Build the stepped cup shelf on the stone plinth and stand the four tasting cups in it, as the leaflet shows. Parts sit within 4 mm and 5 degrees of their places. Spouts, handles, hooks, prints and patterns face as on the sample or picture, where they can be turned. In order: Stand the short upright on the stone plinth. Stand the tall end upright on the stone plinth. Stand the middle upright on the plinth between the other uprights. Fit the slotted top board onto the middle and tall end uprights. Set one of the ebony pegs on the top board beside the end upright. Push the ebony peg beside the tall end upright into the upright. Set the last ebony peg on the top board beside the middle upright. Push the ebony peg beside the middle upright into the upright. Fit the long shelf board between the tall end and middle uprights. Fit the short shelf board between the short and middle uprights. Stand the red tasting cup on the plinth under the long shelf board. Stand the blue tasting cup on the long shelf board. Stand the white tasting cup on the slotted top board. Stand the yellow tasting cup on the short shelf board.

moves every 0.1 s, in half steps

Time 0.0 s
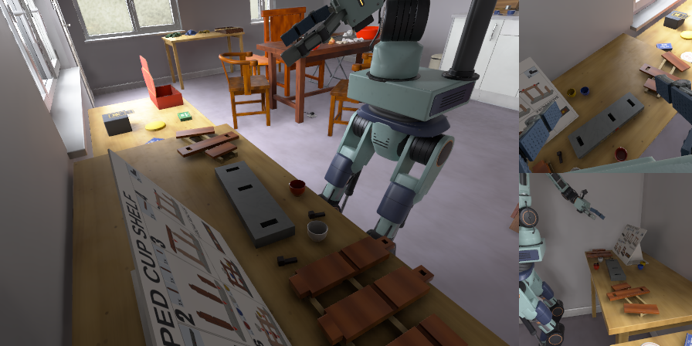C533 R512524401417555509506493600138e594430458

hold
R506502492495502496500
R512504477487508490500
R521510459475514481500
R531520441466518473500
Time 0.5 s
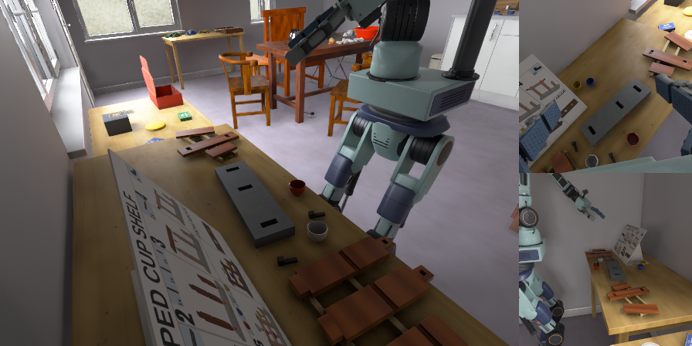C533 R515526394424564507513506599138e594430457

R538530429460524466500
R540540424457528463500
R541550422456530464500
R543556423456532464500
R542560424459532463500
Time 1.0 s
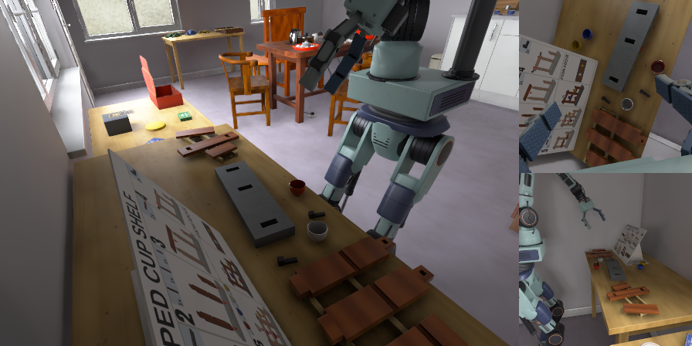C533 R526539373449586495547533582138e590432448

R539564427459532463500
R535570430461532464500
R532568433464532468500
R529564441467530471500
R524556452473524476500
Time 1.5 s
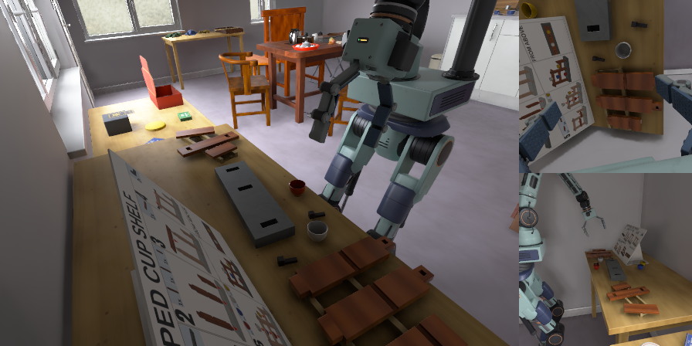C533 R535556355472593476578537550138e584436436

R516542468480518481500
R511528479488510488500
R506516490492506492500
hold
hold
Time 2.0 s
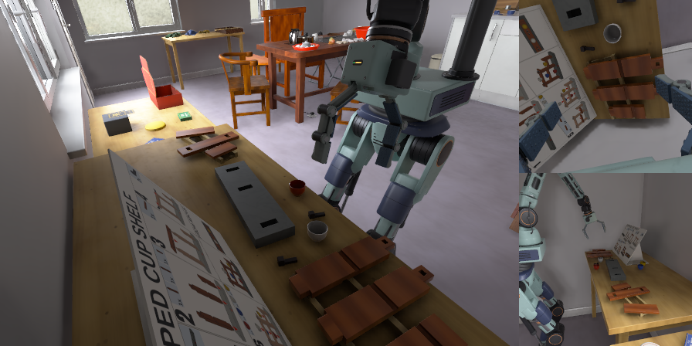C533 R537562351477593470585534540138e580438432

R503498499500500500460
R508488490496510500460
R516474478492522499460
R529458467487536499460
R539452453483548499460
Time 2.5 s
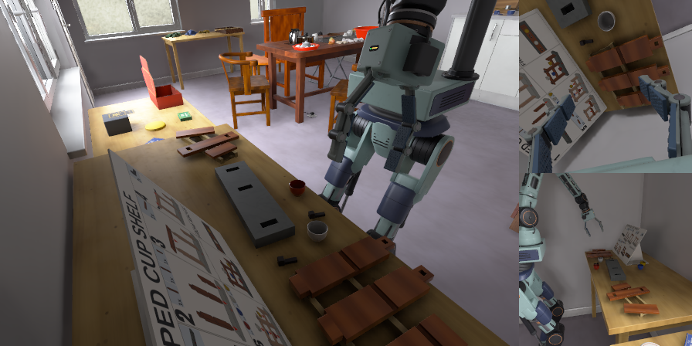C533 R542555345471590468591536519095e586437432

R550460443479558498464
R552474437475564498500
R553496435470564498500
R556516434467564497500
R553538435465562496500e601552434
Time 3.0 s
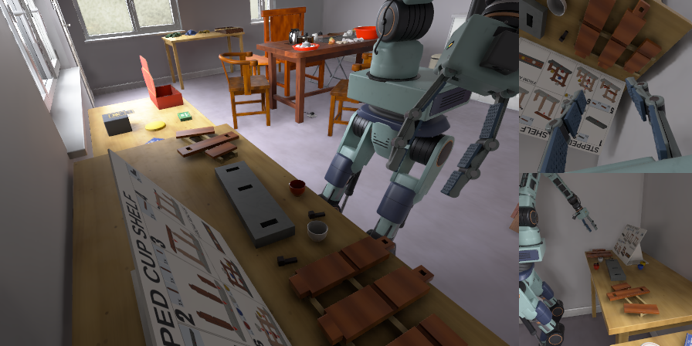C533 R556553328454583468585530456066e605442421

R552554437464558498500
R551570441464554498500
R546580446464550498500
R540590450466544499500
R536592454468536498500
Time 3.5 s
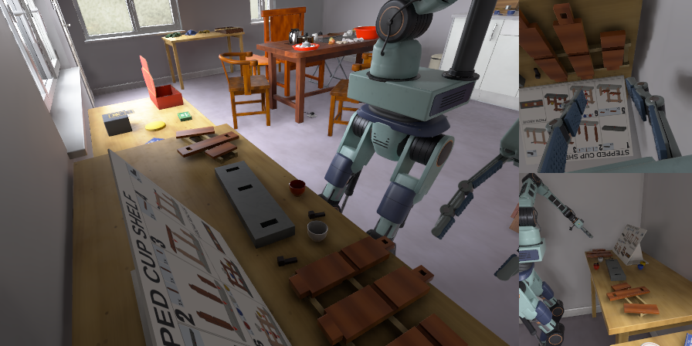C533 R569574313440573468554508416066e633467403

R524586464476528496500
R511574474484518498500
R495554485492510499500
R490534494
R492516499498500499500
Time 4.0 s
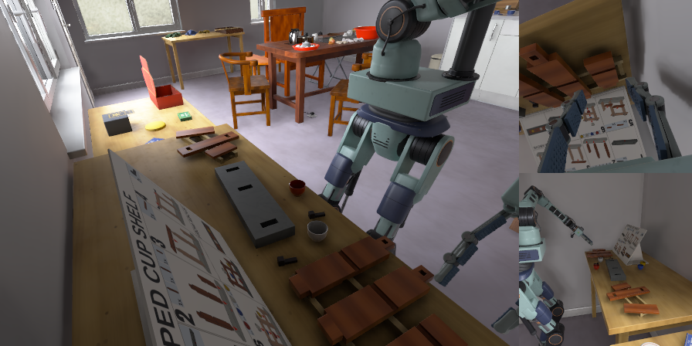C533 R569589307437571468543498410066e640486395

R498506499
hold
hold
R494516498
R489532495503498499500
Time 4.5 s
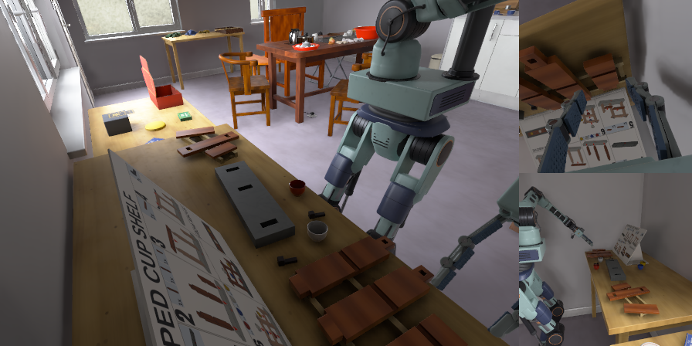C533 R569592307437571468543498410066e640487394

R483544493503498497500
R480546492502498496500
R483542493501498498500
R486532492
R490524494
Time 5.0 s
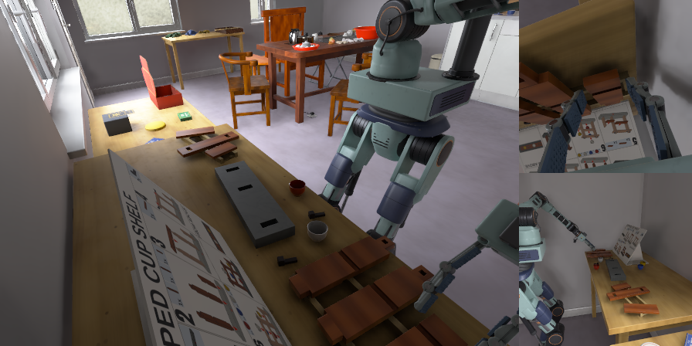C533 R564602305438572468545499410066e636495389

R491518496
R494510498
hold
hold
hold
R500500500500500500460
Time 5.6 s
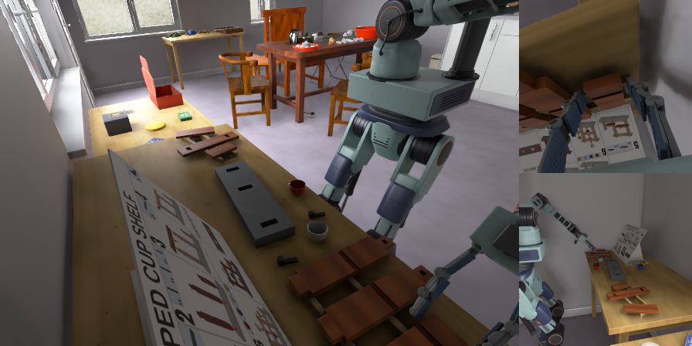C533 R563604305438572468545499411066e635497388

R500500500500500500460
R500500500500500500460
R500500500500500500460
R500500500500500500490
R500500500500500500490
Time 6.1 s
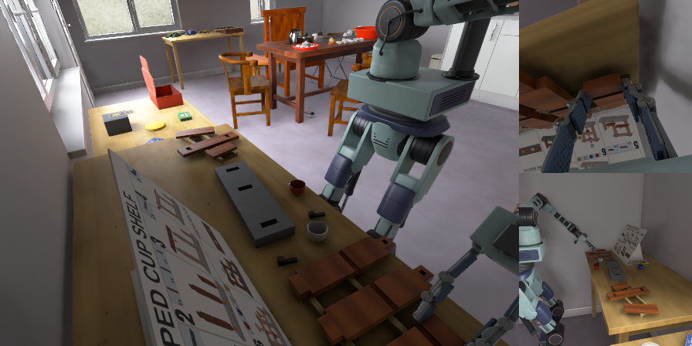C533 R563604305438572468545499411052e635497388

R500500500500500500490
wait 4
R500480500
R499458502
R494442508504498500500
R485440520511496500500
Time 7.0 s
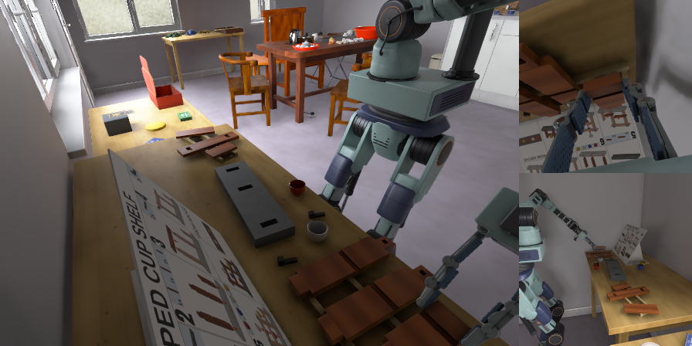C533 R562595306439573469546501411052e634490390

R464452546523492503500
R447470571533486503500
R434478585540484502500
R429478592545482501500
R429480592546480500500
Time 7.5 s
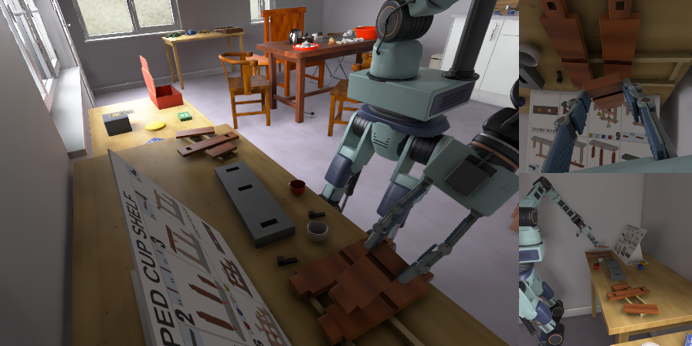C533 R547587327441580486558530424052e620472393

R432480591545480497500
R431478593545480497500
R431480593545480495500
R429480592544480492500
R429480592542480492500
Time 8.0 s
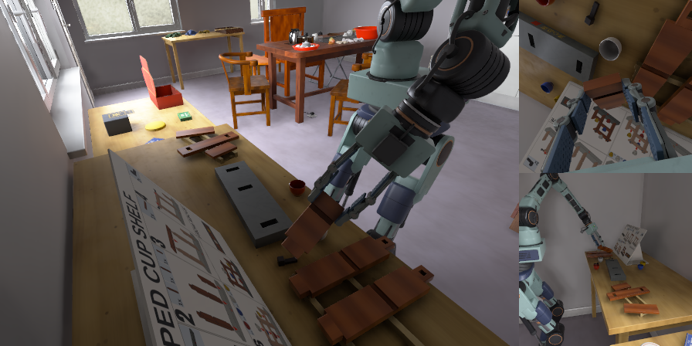C533 R528581352447584509573551455052e599460398

R431478593541478489500
R431478593542478487500
R429478592541478485500
R429480592542478483500
R429480592540478482500
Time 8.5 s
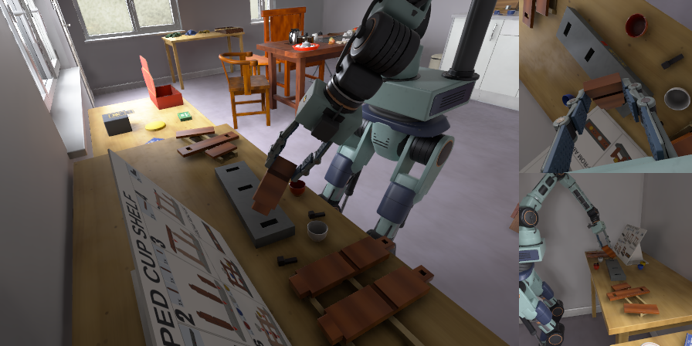C533 R509575378455583531586550493052e582456405

R429478592538478481500
R432478591537480479500
R431478593538480477500
R429478592539478475500
R430478590537480474500
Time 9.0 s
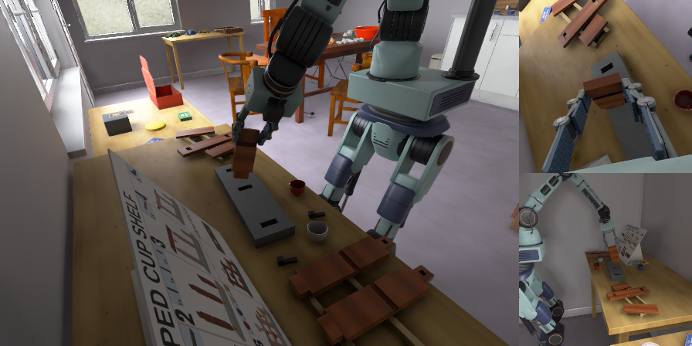C533 R490569403465578552594525525052e566456411

R433480587533482473500
R438484582530482474500
R452500564524486480500
R470520542516490487500
R483528519509494495500
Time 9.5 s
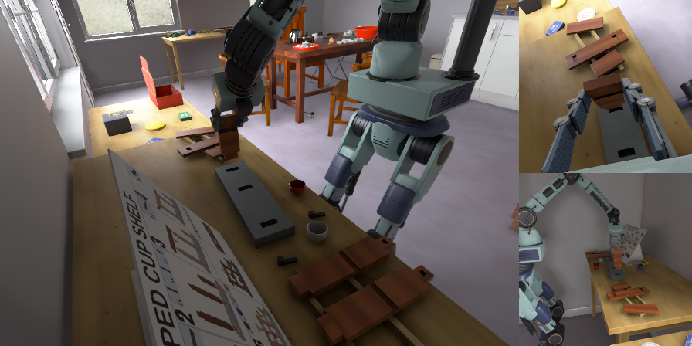C533 R477570421473571565592500539052e553462413

R496528505
R500516500
R501506498
hold
hold
R503512497
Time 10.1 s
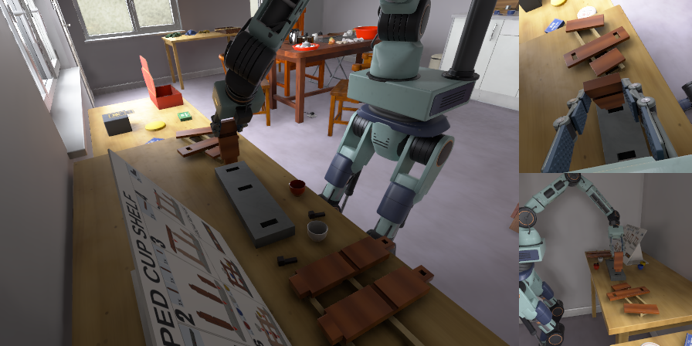C533 R477573421472571564592500539052e551464412

R505522493502502501500
R504522495
R502516496
R500512500
R500510500
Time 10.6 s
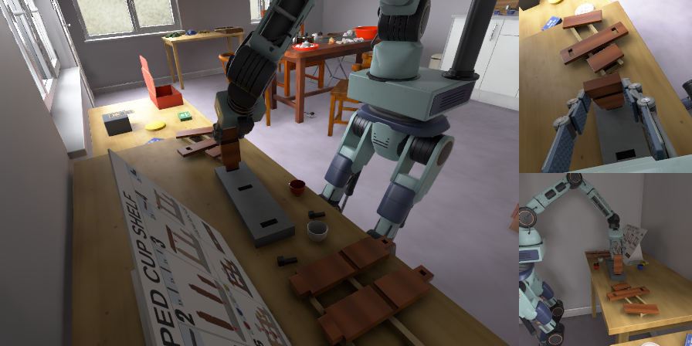C533 R477578420473571565592500539052e550468410

R500508500
R500508500
hold
R500504500
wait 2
R500510500
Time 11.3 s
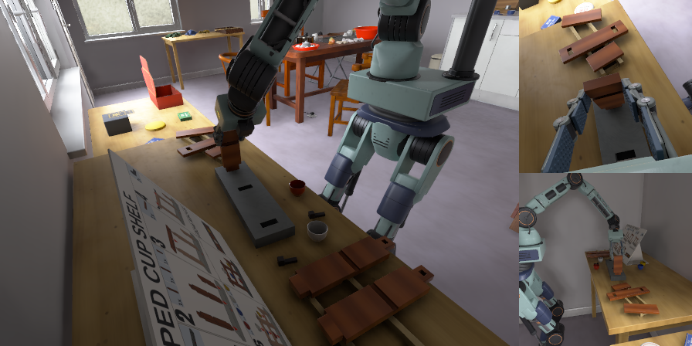C533 R477579420473571565592500538052e550469409

R500518500
R500524500
R500526500
R500526500
R498522499
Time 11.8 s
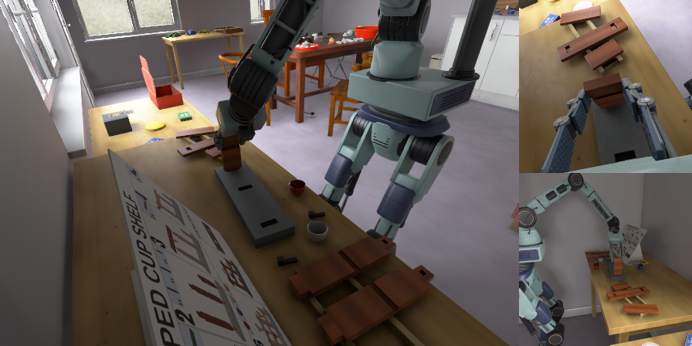C533 R478582420473570566592500538052e549471408

hold
hold
R499512502
hold
R499512502498500499516
R500508500
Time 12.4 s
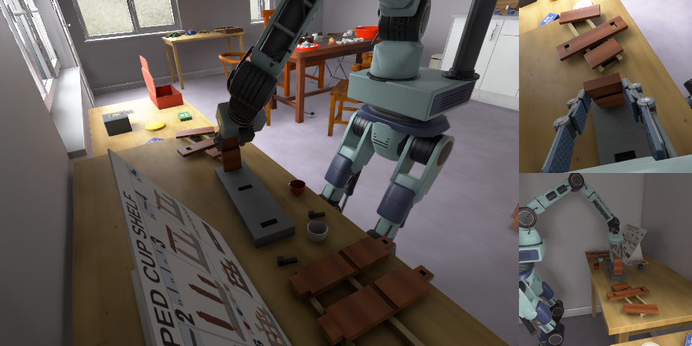C533 R477583420473570566592500538053e549472408

R499502502
hold
R500496500
hold
hold
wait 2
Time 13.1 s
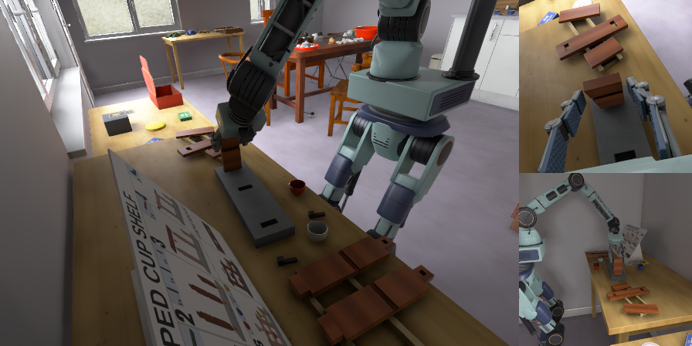C533 R477583420473571565592500538068e549471408

R505484489
R510466476
R517456464499500502500
R521452459497502503500
R533454453490506509500
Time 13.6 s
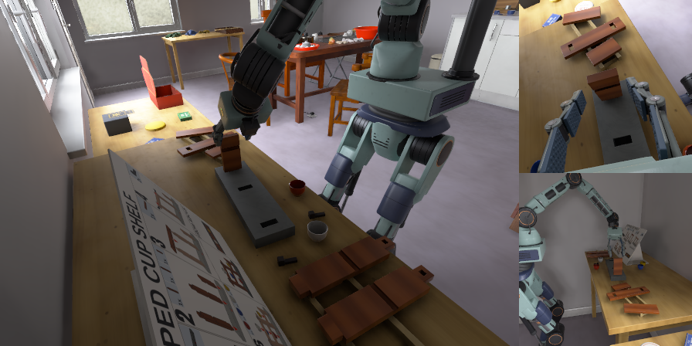C533 R481575413472571565593502538068e553467408

R548464446482510516500
R566474436472516525500
R577482430465520531500
R581488430460522533500
R584492429459522531500
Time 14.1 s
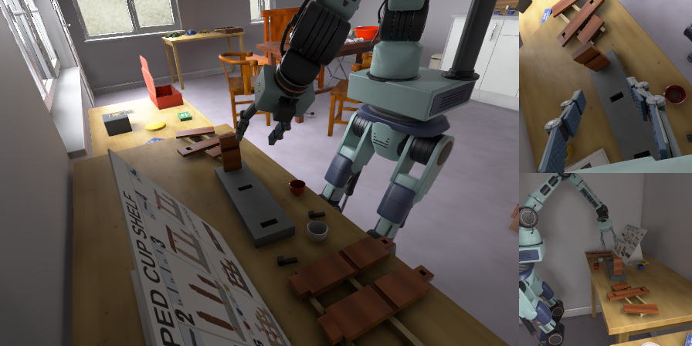C533 R498568395462579548592533519068e570455410

R581496430458524528500
R580500427457526525500
R580504427456524523500
R582506428455524520500
R582508428451526519500
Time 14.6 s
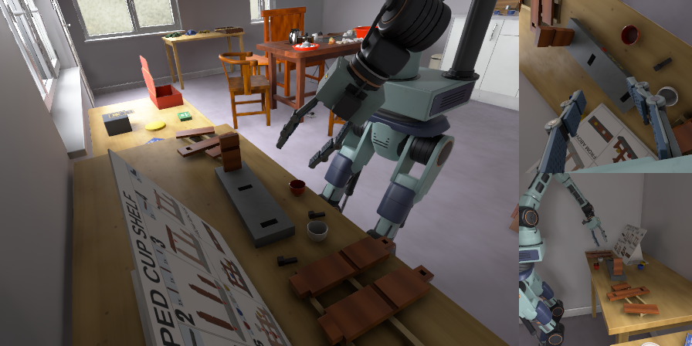C533 R521568375450583525581555480068e588448412

R582512428452526517500e572498498
R582518428451526514500
R583520426450524512500
R582524428449524509500
R581526430450524505500
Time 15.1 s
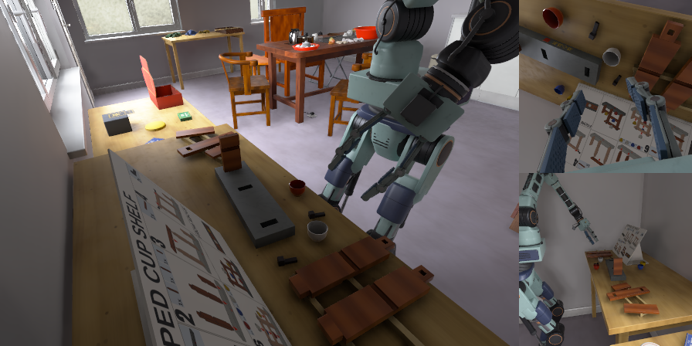C533 R543573355442581499565545438068e609450410

R579528429451522503500
R577532430449522503500
R578534433450520501500
R573536435453518498500
R555540445462514497500
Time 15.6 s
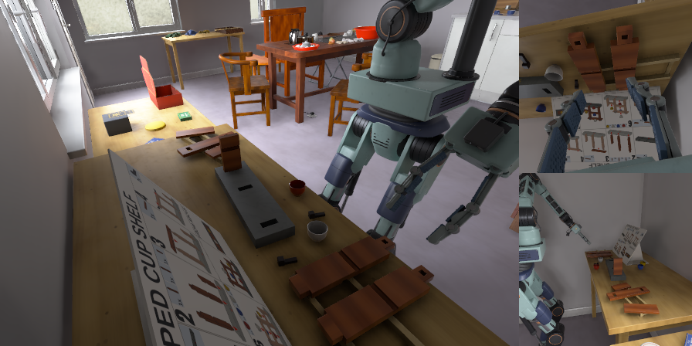C533 R564582336438574475549512413068e636465406

R531542461473510497500
R507534477486504498500
R494526489
R493514497
R498506499500500500500
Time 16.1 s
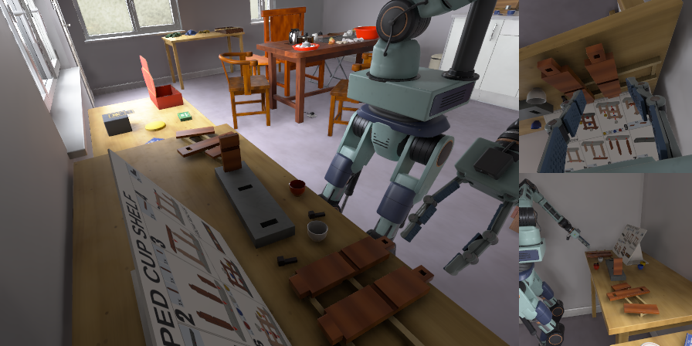C533 R567590330437571469545500410068e645476403

hold
hold
R493516497
R487532495
R482544492
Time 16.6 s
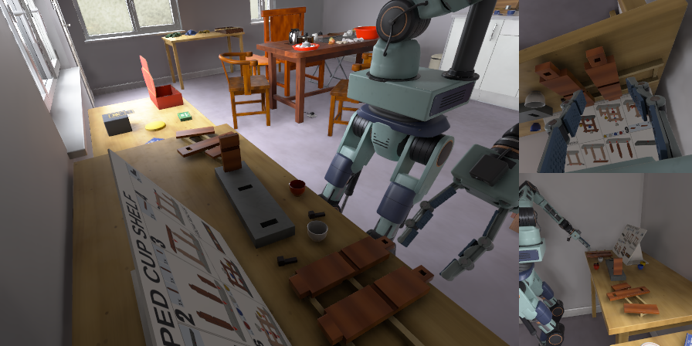C533 R566594329437571469544500410068e645480401

R482544490498498499500
R484538491
R486530492
R488524493
R492518494
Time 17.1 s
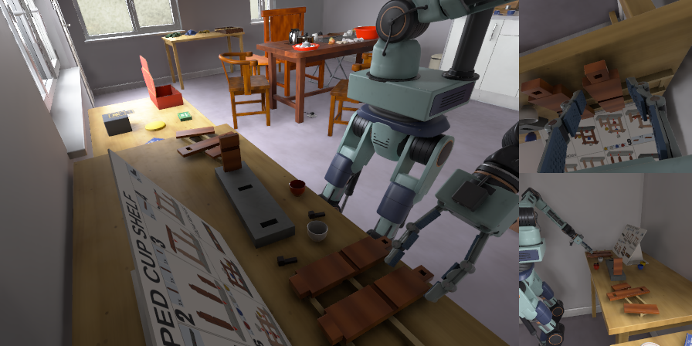C533 R562603327437571468545500411068e645489396

R496510498
hold
hold
R499500502500500500460
R500500500500500500460
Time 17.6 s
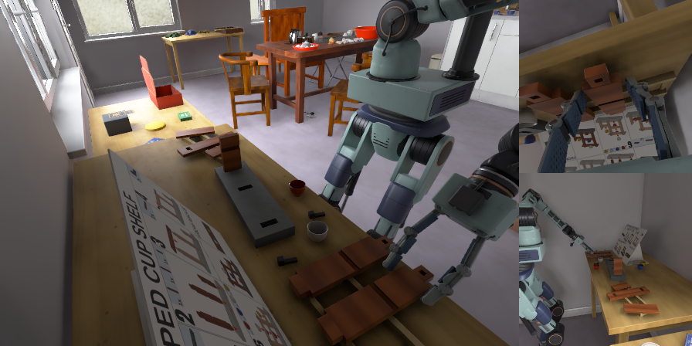C533 R561605327437571468545499411062e645491395

R500500500500500500460
R500500500500500500460
R500500500500500500490
R500500500500500500490
R500500500500500500490
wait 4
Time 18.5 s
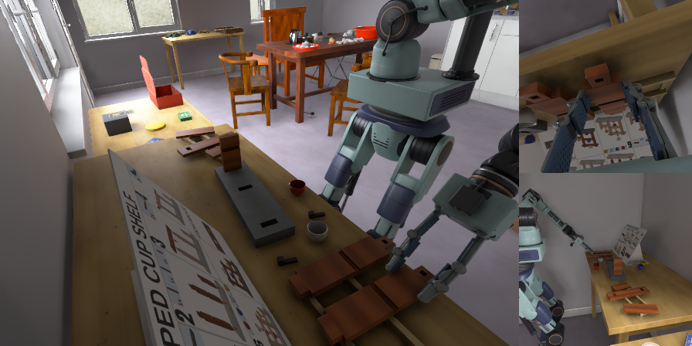C533 R561604327437571468545499411052e645491395

R500480500
R500458500
R494442504501504498500
R485436509501512498500
R467440523500526494500
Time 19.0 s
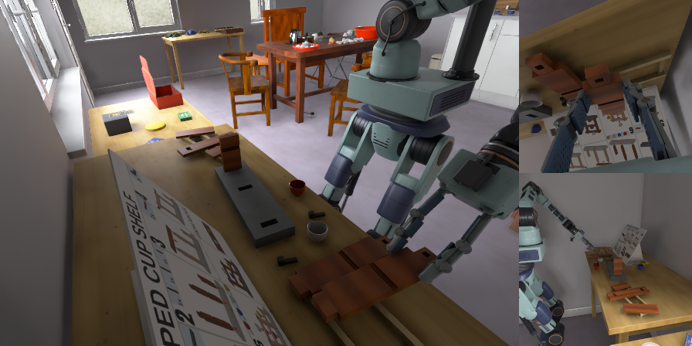C533 R559592328437572472539499408052e640479398

R450446538502540490500
R435450547502550484500
R431452551501556481500
R433454557501558477500
R439456559502560470500
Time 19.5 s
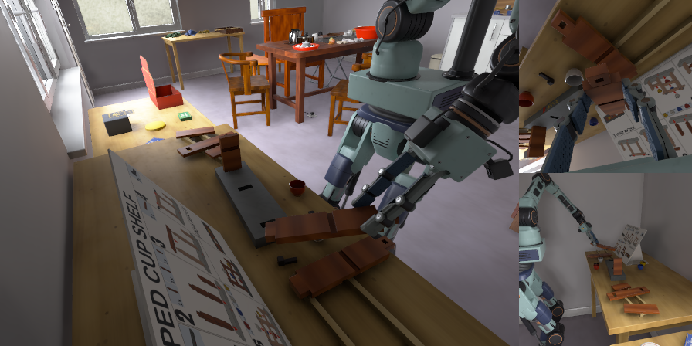C533 R542578342445584504490498401052e615463398

R441458558499560465500
R445462553498556464500
R449462550493554460500
R450462546485552457500
R448462541478550454500
